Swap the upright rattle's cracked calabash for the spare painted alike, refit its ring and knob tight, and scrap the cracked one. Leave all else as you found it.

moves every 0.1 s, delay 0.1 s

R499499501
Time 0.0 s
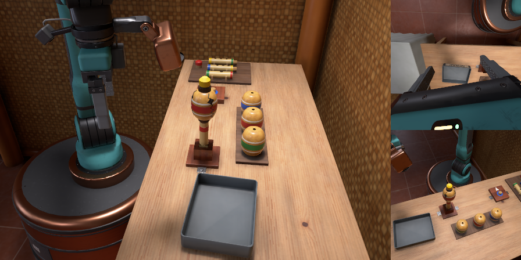C534 R460586391500600500486500599110

R505498508500503500500
R514498518500507500500
R526497531500513500500
R536496542500518500460
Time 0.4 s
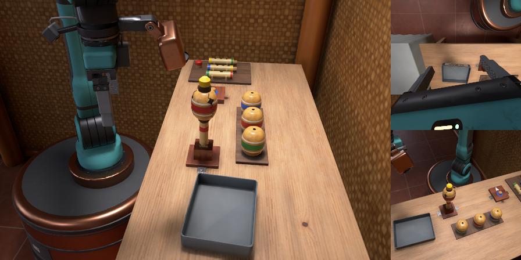C534 R463585395500600500491500600110

R541495547500522500460
R543493549500523499471
R542492548500523499500
R541491547500522499500
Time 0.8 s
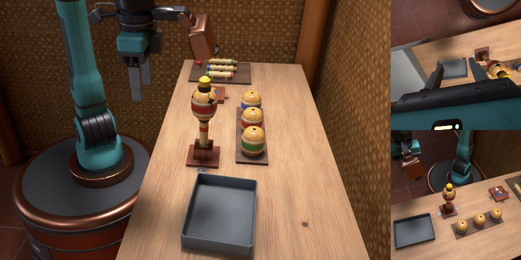C534 R479584411499600500519500598060

R538491544500521499500
R535490541500519499500
R533490538500518499500
R532490537500517499500
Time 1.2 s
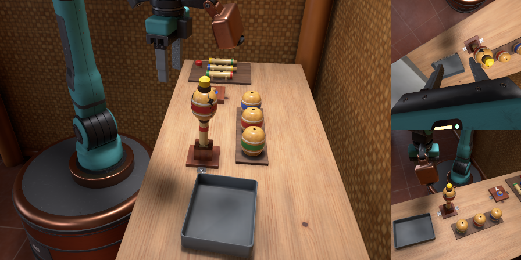C534 R491581424500600499539501592060

R532493538500518499500
R533498539501518500500
R530505537501516500500
R525511531501511500500
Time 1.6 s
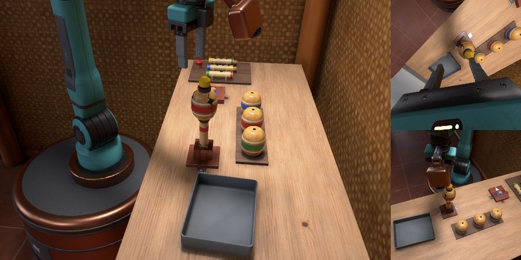C534 R503580437499600500559501581060

R516511521500507499500
R507507511
hold
hold
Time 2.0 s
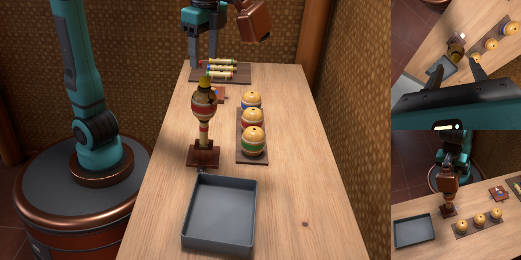C534 R508583442500600500564500577060

R499499501
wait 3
R498498502
R498497502
hold
hold
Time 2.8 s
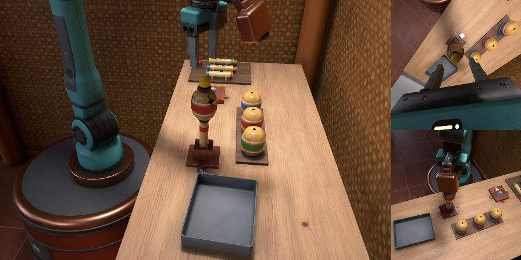C534 R508583443500600500564500577060

hold
R499502500500503500500
R499505500500506500500
R500508499500509500500
R500509498500512500486
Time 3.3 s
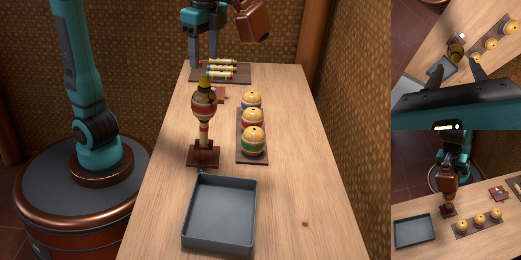C534 R508584443500600500567500575060

R500511498500515500500
R500512498500518500500
R500512499500518500500
R500512499500518500500
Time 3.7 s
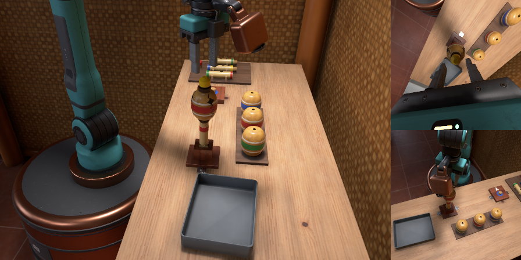C534 R508588442500600500579500562046

R499512500500514500500
R499512500500510500500
R499515501
R499517501499506500500
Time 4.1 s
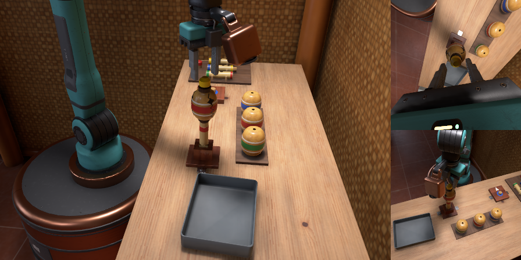C534 R508593441500600500587500549046

R499514501500524500500
R499508501500545500500
R499502500500562500500
R499499501500569500500
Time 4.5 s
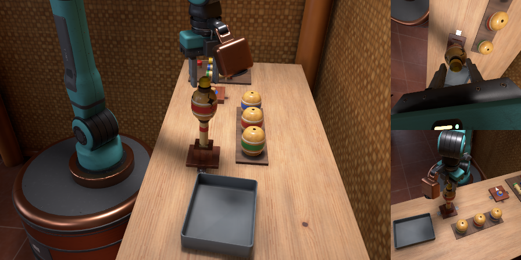C534 R508597441500600500596500527046

R499498501499571500500
R499498501499571500500
R499499501500571500500
R499499501500571500500
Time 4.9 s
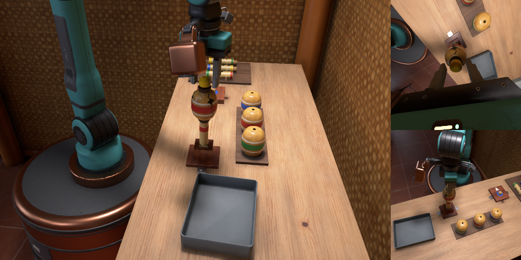C534 R508597441500600500580500440046

R499499501500571500500
R499498501500571500500
R498498501500571500500
R498499500501568500500
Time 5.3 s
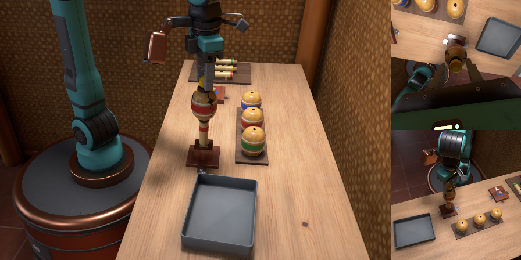C534 R508598441500600499520499402046

R499499500501548500500
R499499500500526500500
R499499501500509500500
R499498501500502500460
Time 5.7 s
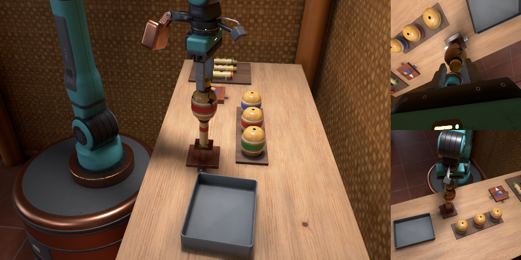C534 R508598441500600500459500409046

R499499501500500500460
R499499501500500500464
hold
hold
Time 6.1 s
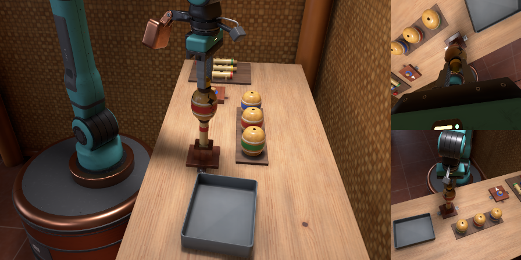C534 R508597441500600500458500409027

hold
R499499501500477500500
R499499501500454500500
R499499501500437500500
R499499501500431500500
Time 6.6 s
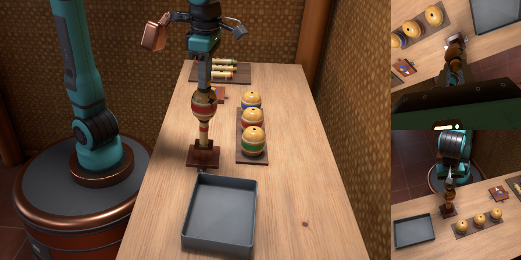C534 R508597441500600500488500401027

R499499501500430500500
R499499501500429500500
R499499501500429500500
R498499501500429500500
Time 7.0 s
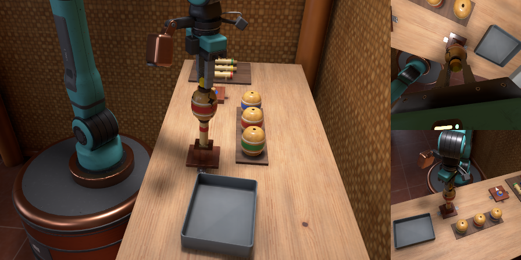C534 R508597441500600500556500417027

R498499501500430500500
R498499501500430500500
R499499501500429500500
R499499501500429500500
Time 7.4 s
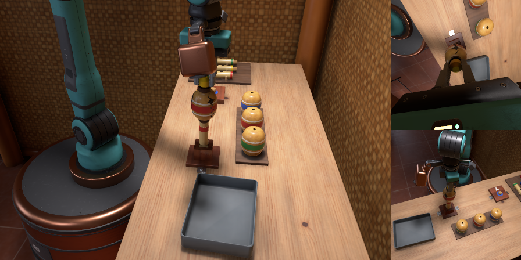C534 R508597441500600500599500484027

R499499501500429500500
R498499501500429500500
R498499501500429500500
R498498500500429500500
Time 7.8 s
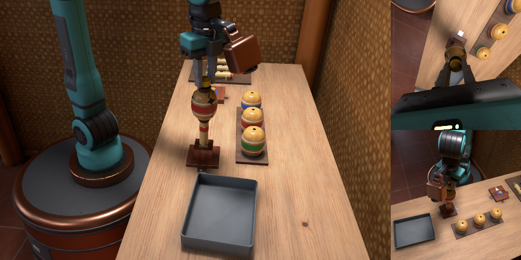C534 R508597441500600500571500570027

R499498500500430500500
R499498500500430500500
R499498501500430500500
R499498501500429500500
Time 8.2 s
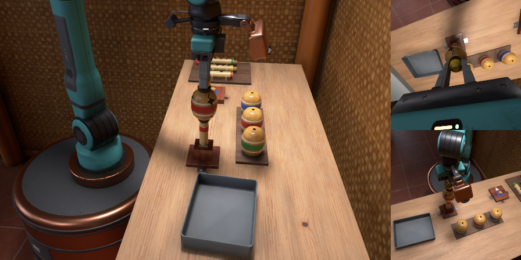C534 R508597441500600500498500600027

R499498501500429500500
R499498501500429500500
R499498500500429500500
R499498500500429500500
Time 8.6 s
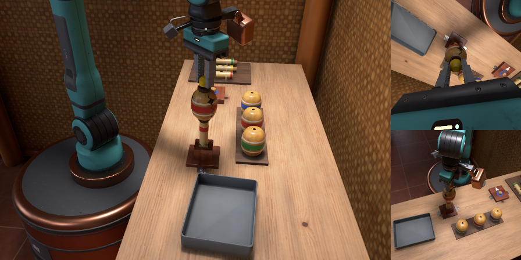C534 R508597441500600500432500573027

R499498500500429500500
R499498501500430500500
R499498501499430500500
R499498501499433500510
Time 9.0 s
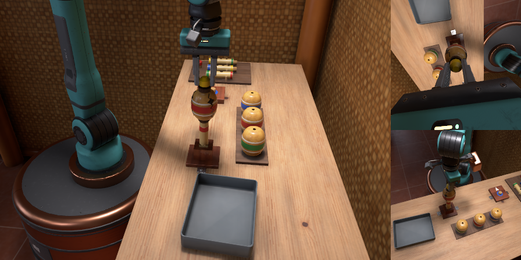C534 R508597441500600500400500500027

R499499501500452500509
R499499501500474500500
hold
hold
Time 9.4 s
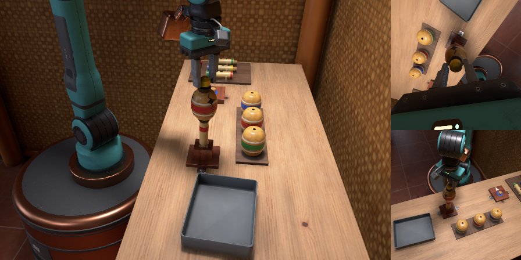C534 R508597441500600500419500441036

hold
hold
R499498501500523500500
R499498501500546500500
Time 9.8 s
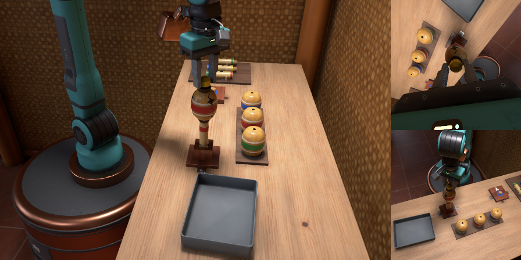C534 R508597441500600500416500445036

R499498501500563500500
R499499500500569500500
R498499500500571499500
R498499500500571499500
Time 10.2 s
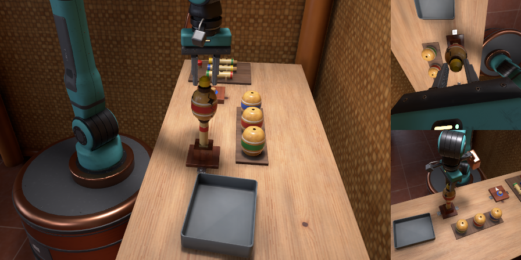C534 R508597441500600500402500518036

R498499501500571499500
R499499501500571500500
R499499501500571500500
R499498501500571500500
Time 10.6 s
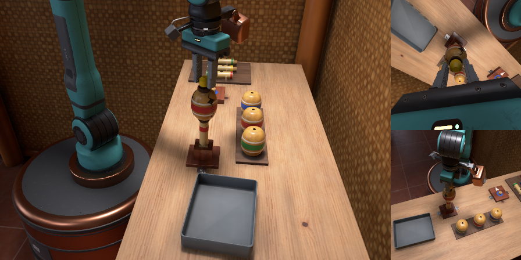C534 R508597441500600500438500579036

R499498501500571500500
R499498501499571500500
R499499501499571500500
R499499501499570500500
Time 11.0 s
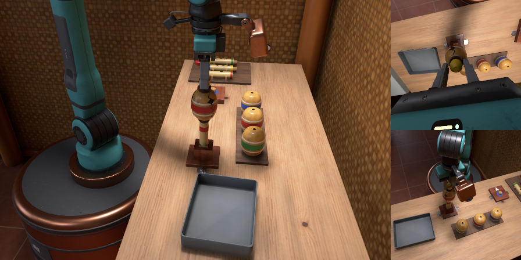C534 R508597441499600500527500596036

R499499501499570499500
R499499501500571499500
R499498501500571500500
R499498501500571500500
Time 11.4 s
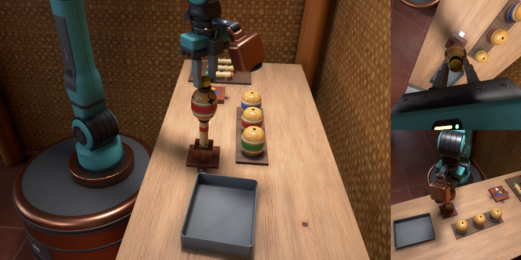C534 R508597441500600500584500555036

R499499501500571500500
R499499501499571500500
R499499501500571500500
R499498501500571500500
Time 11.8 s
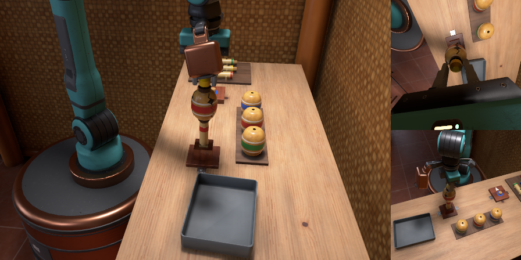C534 R508597441501600500597499475036

R499499501500571500500
R498499501500571501500
R499499501500570501500
R499498500501570500500
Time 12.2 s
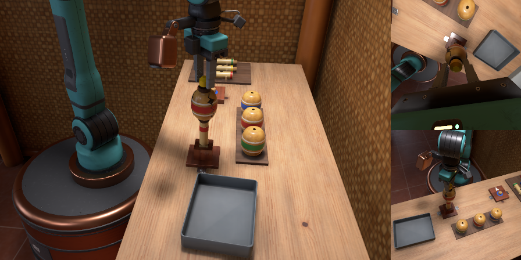C534 R508597441500600500538500407036

R499498500500571500500
R499499500500567500500
R499499501500548500500
R499499501500526500500
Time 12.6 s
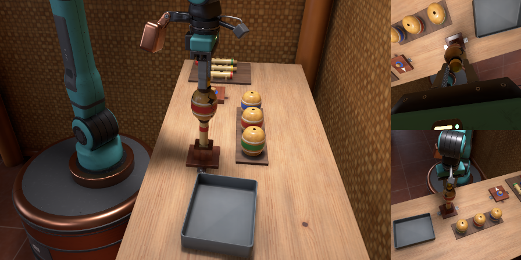C534 R508597441500600499464499407036

hold
R499499501500502500464
hold
hold
hold
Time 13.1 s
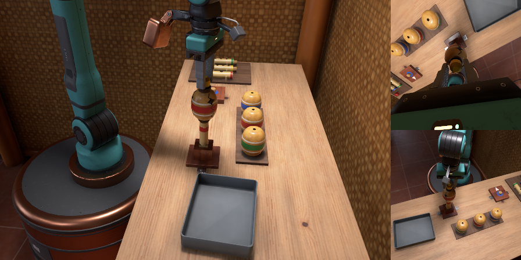C534 R508597441500600500457500410036

hold
hold
R498498501500496500500
R498498501500477500500
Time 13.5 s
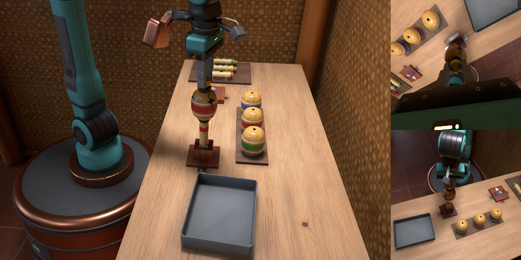C534 R508597441500600500458500409027

R499498501500455500500
R499498501500439500500
R499498501500432500500
R499498501500430500500
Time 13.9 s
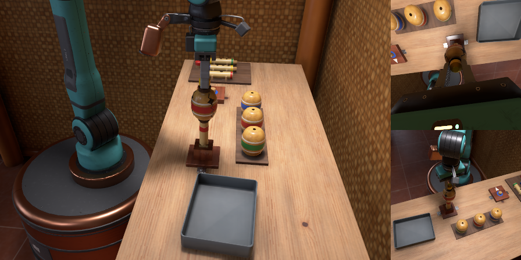C534 R508597441500600500516500401027

R498498501500429500500
R498498501500429500500
R498498501500429500500
R499498501500429500500
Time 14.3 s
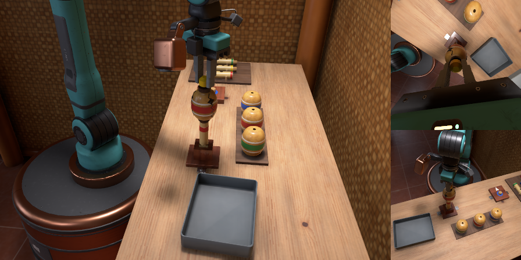C534 R508597441500600500584500445027

R499498501500429500500
R499498501500429500500
R498498501500429500500
R498498501500429500500
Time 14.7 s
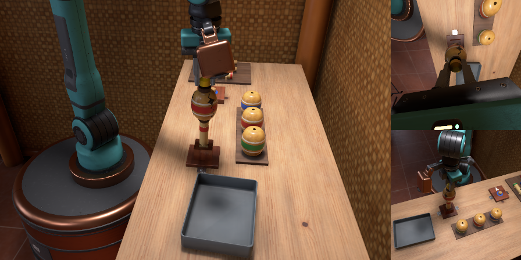C534 R508597441500600500599500514027

R498498501500429500500
R499498501500429500500
R499498500500429500500
R499498500500429500500
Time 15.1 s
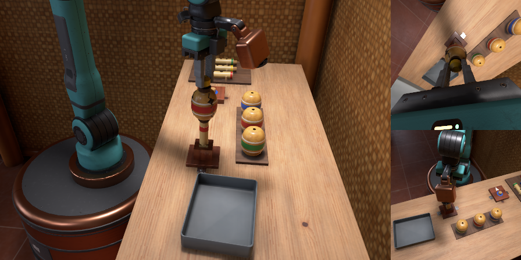C534 R508597441500600500556500583027

R499498500500430500500
R499498501500430500500
R499498501499429500500
R499498501500429500500
